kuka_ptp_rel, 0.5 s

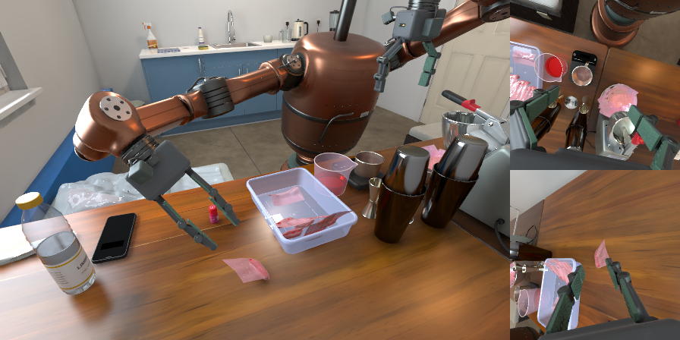R joints 66 77 -31 21 -68 99 -52, 686 -637 124, 36 54 -76, 34 -83 -44, 49. L joints 129 38 -67 101 122 -97 96, 504 -78 284, 0 0 -100, 0 100 0, 138. Torso joints 198. Camera 1050 -673 468, -81 25 -52, 32 95 -3

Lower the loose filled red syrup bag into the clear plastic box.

R: PTP_REL {A1 0.46, A2 -1.82, A3 -0.44, A4 -3.27, A5 0.02, A6 -0.96, A7 -0.67}
